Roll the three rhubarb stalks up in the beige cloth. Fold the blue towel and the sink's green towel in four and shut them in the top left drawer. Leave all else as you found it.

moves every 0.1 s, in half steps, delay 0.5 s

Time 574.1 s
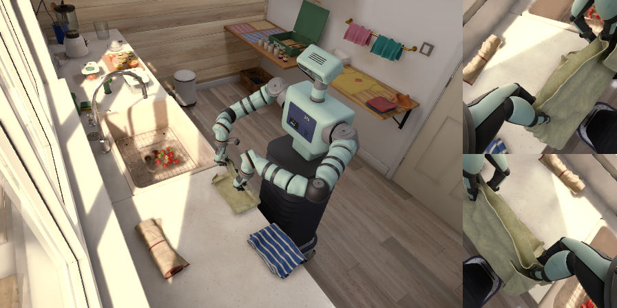C542 R509760523543588520432546443000t513532605i519541605m507542607e509741596 L530760486539588526584454530000t512467605i517458605m505459605e592707434

R490450494490498517500e492486490 L490450494491500515500
R488452493491498515500e494488487 L488452493491500515500
R485454491491500515500 L485454491491502515500
R483452490491500515500e490474494 L483454490491502515500
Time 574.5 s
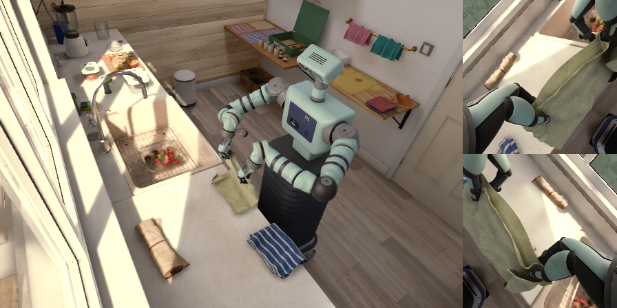C542 R509750523527595512426529439000t513532606i519541605m507541606e506737597 L530750486524595518590471533000t512467605i517458605m505459605e595701433

R483454490494500515500e486466496 L481454489491500515500e499490502
R481456489494500515500e490474494 L481456489491500515500
R478458487493500517500 L478460487490500513500
R474458485493500517500 L472458484490500513500
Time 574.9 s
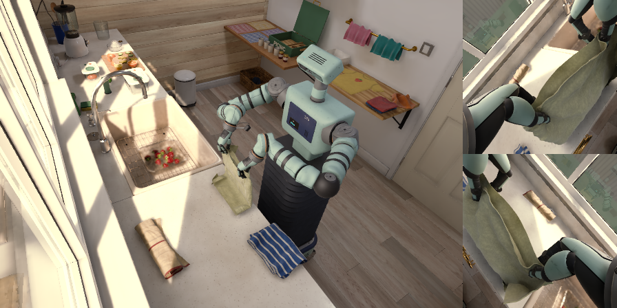C542 R505740521515599504424515437000t513532606i519541605m507541606e504733595 L527740484512599511593485533000t512467605i517458605m505459605e595696432

R471460483492500514500 L470458484492500514500
R469460482493500512500 L470460484492500514500
R468458483495500513500e503498476 L469460482493500512500
R470458484493500512500 L469458482493500512500
